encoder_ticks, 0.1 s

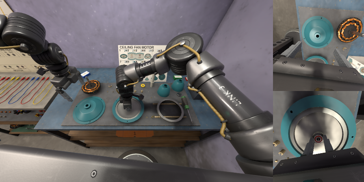R joints 101 -18 -119 86 -58 13 95, 436 95 39, 0 0 -100, -98 -18 0, 31. L joints 136 51 -132 127 -71 20 65, 414 365 209, 0 0 -100, 100 -7 0, 110. Torso joints 696. Base. Head 6 50. Camera 127 8 588, 64 6 -77, 10 -100 0
3200,1842,698,3031,1385,2191,3126,31,3600,2630,547,3499,1242,2270,2788,110,696,0,0,2048,2113,2616

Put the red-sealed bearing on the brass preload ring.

3199,1841,698,3030,1385,2191,3126,41,3600,2630,546,3499,1242,2270,2788,110,696,0,0,2048,2112,2616
